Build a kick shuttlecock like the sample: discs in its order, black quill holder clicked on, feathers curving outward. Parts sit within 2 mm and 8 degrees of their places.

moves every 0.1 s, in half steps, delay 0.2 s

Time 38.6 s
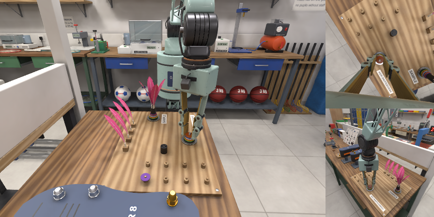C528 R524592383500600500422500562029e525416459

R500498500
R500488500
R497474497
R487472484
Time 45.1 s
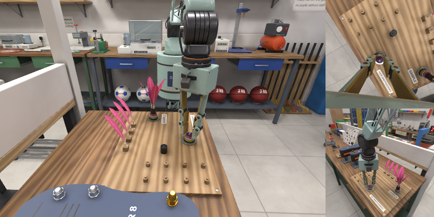C528 R524591383500600500422500562032e525416459

R458476472500474500500
R437488461502462499500
R424496451500454500500
R426506452500456500500
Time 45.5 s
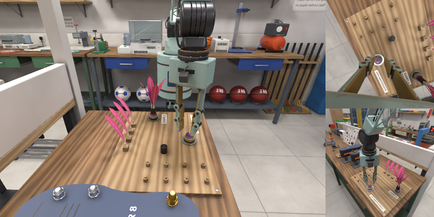C528 R519586380500600500415500553040e522414461

R438514460498462501500
R454516471498470501500
R468518481499480503500
R482516488497490503500
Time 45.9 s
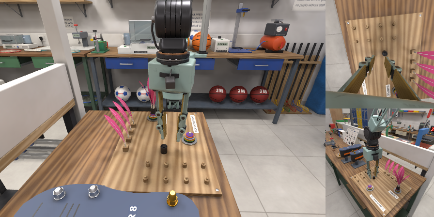C528 R505586370501600501403501524040e513421456

R491514495
hold
R500502500498500501500
hold
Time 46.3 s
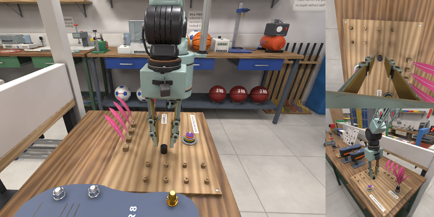C528 R500589368500600501401500514040e510425454

hold
R502512499
R502522499
R500528500
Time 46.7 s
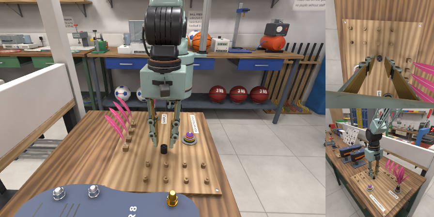C528 R500590367500600500401500514040e510425454

R498524501
R500518500
R500514500
hold
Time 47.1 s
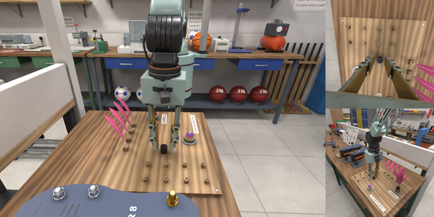C528 R500594367500600500401500514040e510428452

R500502500
hold
R500500500500500500472
hold
R500500500
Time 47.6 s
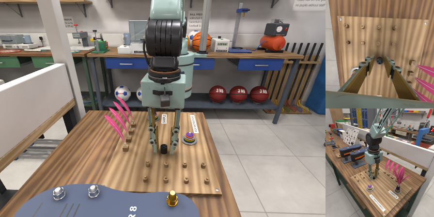C528 R500596367500600500401500514040e510429451

hold
hold
hold
R501490502
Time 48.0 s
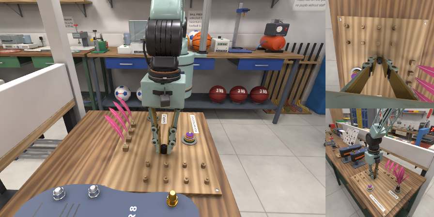C528 R500596367500600500401500514023e510429451

R503472501
R509456505500498500500
R521448513
R538452523502496499500
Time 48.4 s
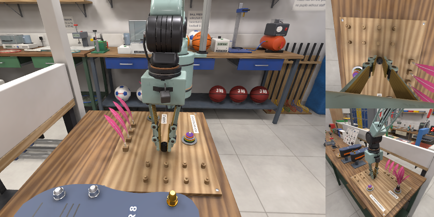C528 R500593368500600499401500514022e510427453

R555460534503494501500
R565478542503492501500
R571490547502492499500
R565502542502492499500
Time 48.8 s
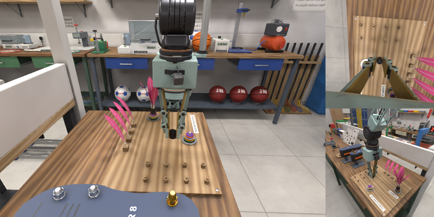C528 R509583374500600499401500511022e515418458

R553510534504494498500
R538514525504494498500
R523514514
R512510508
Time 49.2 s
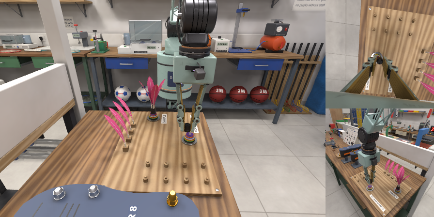C528 R522584382499600499400499505022e524412462

hold
hold
hold
R499504498
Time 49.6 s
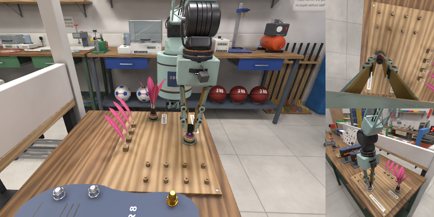C528 R524586384499600500400499504022e525413462

R501510497
R501514497499500498500
R500514500
R500514500
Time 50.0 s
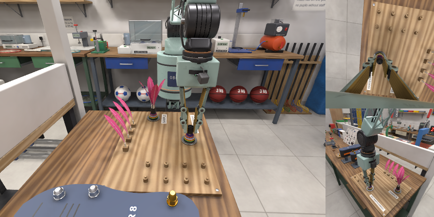C528 R525587383500600500400500504022e525413461

R500514500
R500518500
R500522500
hold
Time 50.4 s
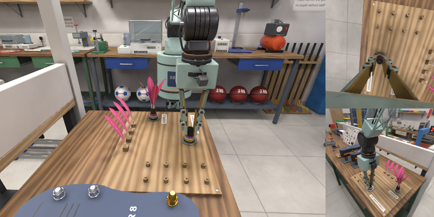C528 R524589383500600500400500504022e525414460

hold
R501512502
R501504502500502500500
R501500502500512500500
R500496500500522500500
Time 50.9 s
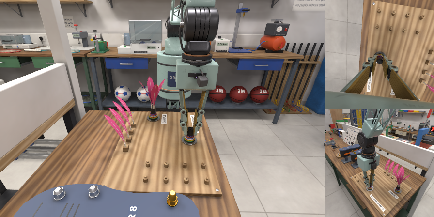C528 R524589383500600500400500504022e525415460

R500496500502528499500
R500494500502526499500
R500496500500516500500
R500498500
